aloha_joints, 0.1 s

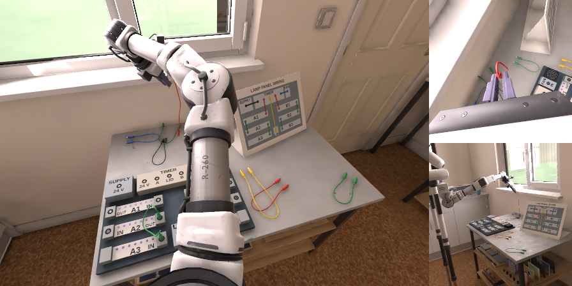R joints 24 112 -101 59 -100 90 -96, 956 -40 335, 35 -46 -82, -79 -61 0, 11. Torso joints 605. Base. Camera 249 -23 671, 70 -20 -69, -28 -96 0
[0.424, 1.962, -1.762, 1.026, -1.749, 1.565, -1.667, 0.10, 0.605, 0.000, 0.000, 0.000]

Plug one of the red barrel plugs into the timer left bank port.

[0.424, 1.962, -1.762, 1.026, -1.749, 1.565, -1.667, 0.00, 0.605, 0.000, 0.000, 0.000]
